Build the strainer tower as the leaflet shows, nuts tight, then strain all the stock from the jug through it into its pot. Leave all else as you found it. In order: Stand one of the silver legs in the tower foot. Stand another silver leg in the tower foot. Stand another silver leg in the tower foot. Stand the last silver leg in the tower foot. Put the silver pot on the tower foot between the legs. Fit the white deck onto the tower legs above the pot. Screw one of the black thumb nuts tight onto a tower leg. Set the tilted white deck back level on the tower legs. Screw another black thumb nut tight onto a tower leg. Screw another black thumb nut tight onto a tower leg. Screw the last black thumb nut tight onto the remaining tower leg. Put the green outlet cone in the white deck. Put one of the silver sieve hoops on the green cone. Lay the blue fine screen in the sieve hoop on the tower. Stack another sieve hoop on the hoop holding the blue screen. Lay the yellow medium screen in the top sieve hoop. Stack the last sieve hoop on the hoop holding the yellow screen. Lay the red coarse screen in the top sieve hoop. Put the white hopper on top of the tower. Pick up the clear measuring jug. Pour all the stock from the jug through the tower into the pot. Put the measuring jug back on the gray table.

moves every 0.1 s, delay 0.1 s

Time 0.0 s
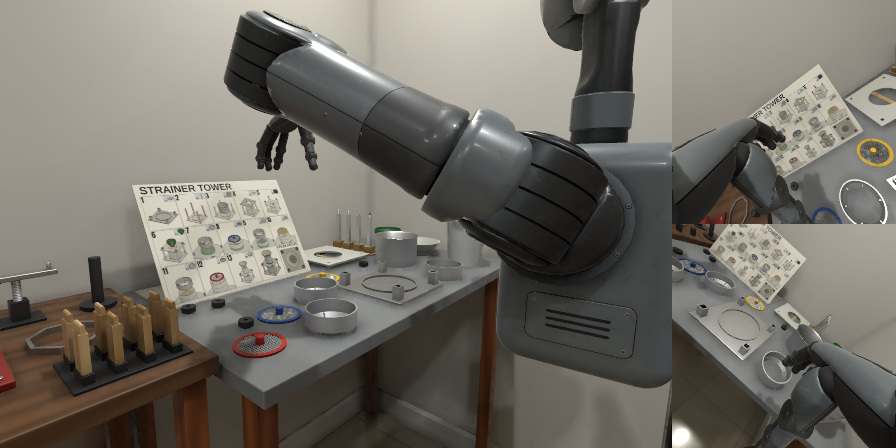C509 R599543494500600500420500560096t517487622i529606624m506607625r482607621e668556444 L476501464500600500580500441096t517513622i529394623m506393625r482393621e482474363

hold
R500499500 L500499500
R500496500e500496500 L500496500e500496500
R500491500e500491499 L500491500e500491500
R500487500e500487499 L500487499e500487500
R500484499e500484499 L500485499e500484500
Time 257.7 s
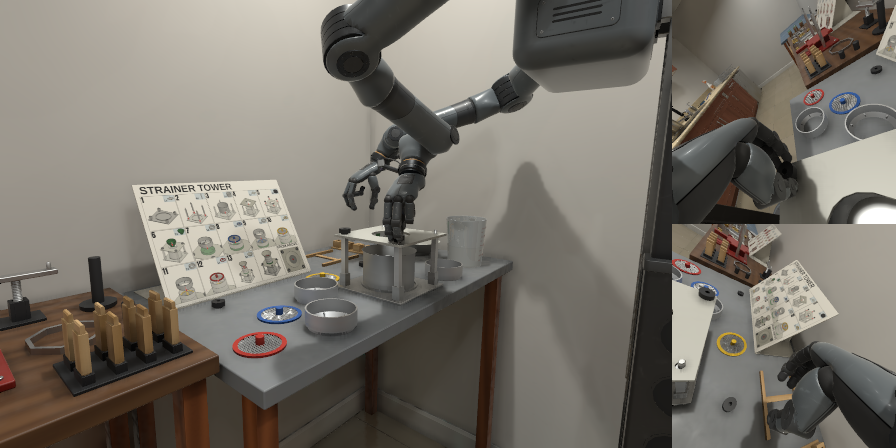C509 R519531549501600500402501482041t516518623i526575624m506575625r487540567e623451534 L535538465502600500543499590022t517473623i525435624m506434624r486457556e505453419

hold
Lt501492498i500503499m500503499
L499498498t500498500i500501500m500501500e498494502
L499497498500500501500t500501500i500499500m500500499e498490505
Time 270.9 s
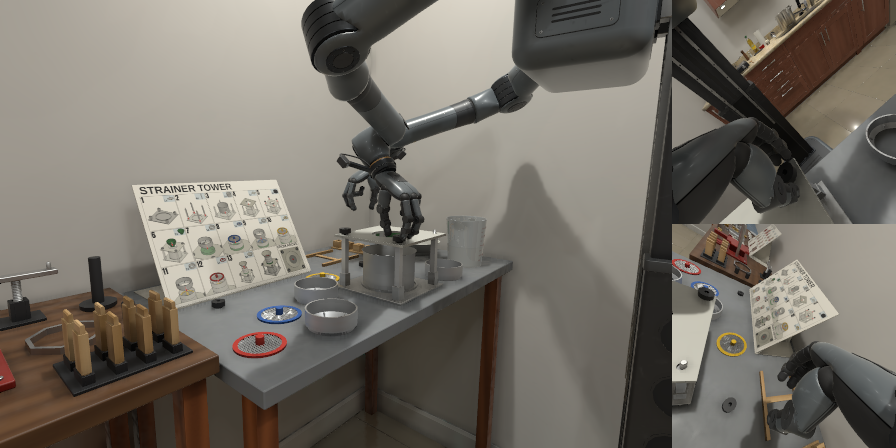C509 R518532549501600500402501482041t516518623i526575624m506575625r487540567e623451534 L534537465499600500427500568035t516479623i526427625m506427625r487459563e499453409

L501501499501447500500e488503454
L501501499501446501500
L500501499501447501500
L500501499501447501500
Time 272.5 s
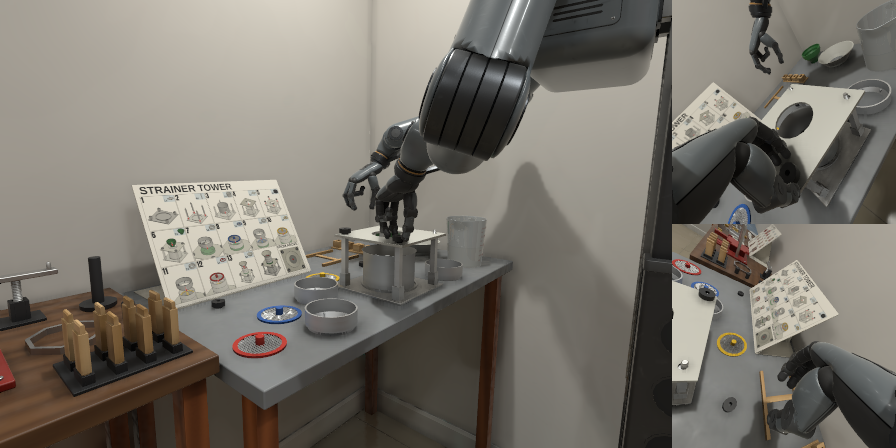C509 R519531549501600500402501482041t516518623i526575624m506575625r487540567e622451534 L533537465501600500547499411036t517479623i526427625m506427625r487460566e533487353

hold
L501500500t500497500i500503500m500503500
L501501500t500495500i499506500m500506500
L501502499500501501500
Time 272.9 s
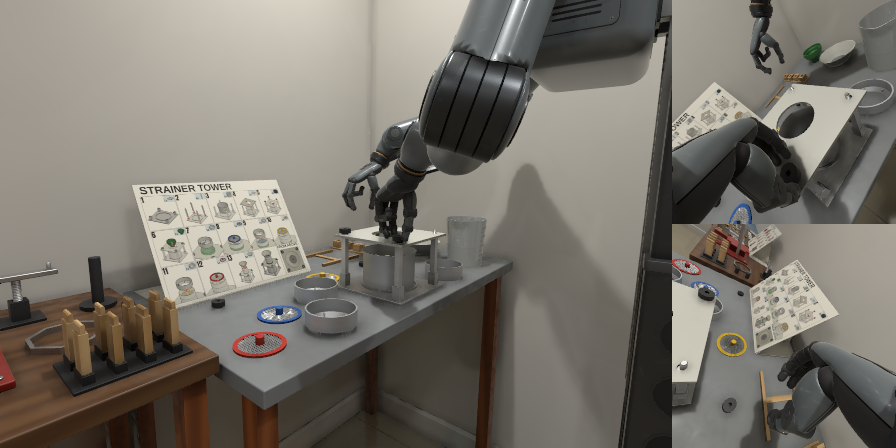C509 R518531549501600500402501482041t516518623i526575624m506575625r487540567e622451534 L533537465501600500546500411034t517478623i526429625m506429625r487460566e533487353

L500502499500502501500t500501500i499506500m500506500
L499501500500505500500t500497499i500501499m500501499
L499501500500518499500t501491498i500503499m500503498r500500498
L499501499500532499500t501483496i500505498m500505497r500500497
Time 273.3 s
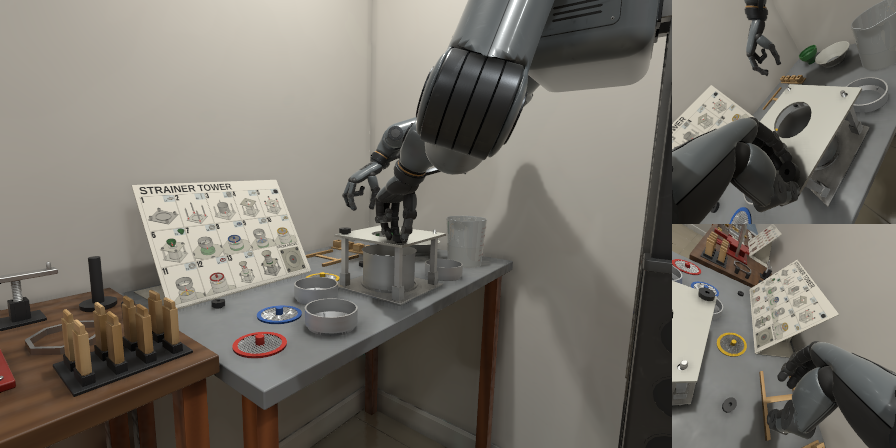C509 R519531549501600500402501482041t516518623i526575624m506575625r487540567e623451534 L533538465500600500539500408026t517477623i525434624m506434624r487460566e532486353

L498500499500542499500t501483496i499507498
L497500500500548499500t501484496i499509497m500506498r500500497
L496500500500550498500i499510497r500500497
L496499499500551498500
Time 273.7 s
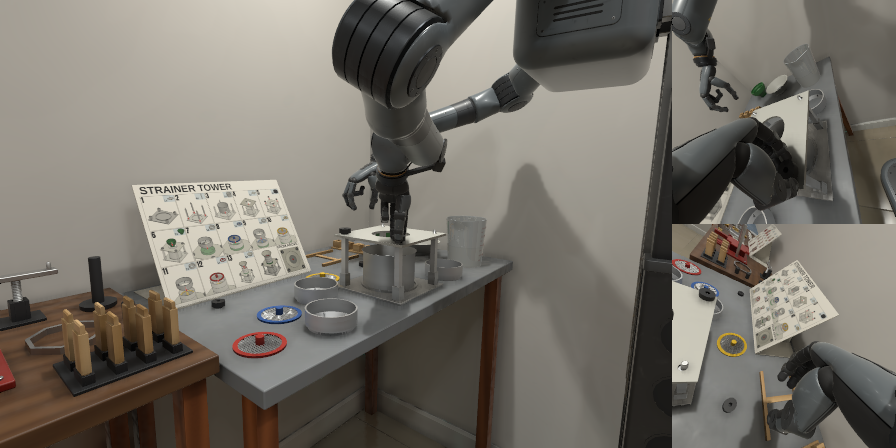C509 R518531549501600500402501482041t516518623i526575624m506575625r487540567e623451534 L534538465499600500475500403022t518473623i525434624m506436623r487460562e512473355

L496499499500551499500t500485496i499510498r500500497
L497498500500551499500
L497497500499551499500
L498497500500552498500i499511497r500499498
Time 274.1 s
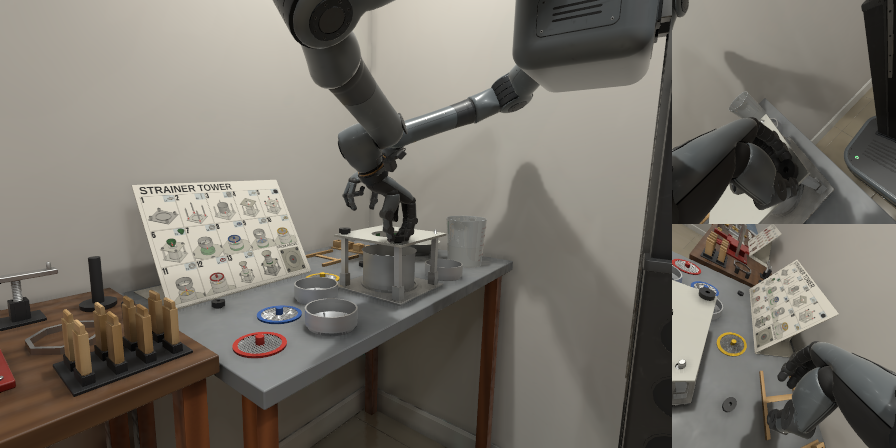C509 R519531549501600500402501482041t516518623i526575624m506575625r487540567e623451534 L534538465499600501410499455022t518472623i525433625m506435623r487460559e492451378

L498496501500552498500
L498496501500552498500
L498496501500551499500m500508497r500499499
L498496501499552500500
